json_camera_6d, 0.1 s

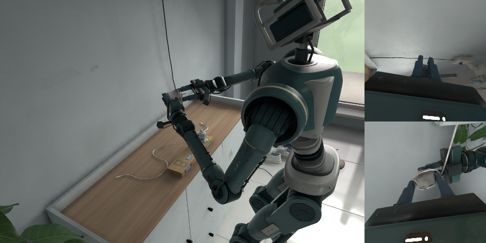R -2 -125 1215, -89 29 -35, 45 65 -61, 56. L -80 -111 1192, -45 -67 59, 5 -68 -73, 13. Base. Camera 809, -8 -86 -50
{"right": {"position": [-0.002, -0.125, 1.215], "rotation": [-0.053, 0.701, 0.712, 0.449, 0.653, -0.609], "gripper": 0.056}, "left": {"position": [-0.080, -0.111, 1.192], "rotation": [-0.890, 0.300, -0.344, 0.053, -0.682, -0.730], "gripper": 0.013}, "base": [0.000, 0.000, 0.000]}

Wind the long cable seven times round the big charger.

{"right": {"position": [-0.002, -0.126, 1.215], "rotation": [-0.053, 0.701, 0.711, 0.447, 0.654, -0.611], "gripper": 0.054}, "left": {"position": [-0.079, -0.111, 1.192], "rotation": [-0.890, 0.300, -0.343, 0.051, -0.682, -0.730], "gripper": 0.000}, "base": [0.000, 0.000, 0.000]}
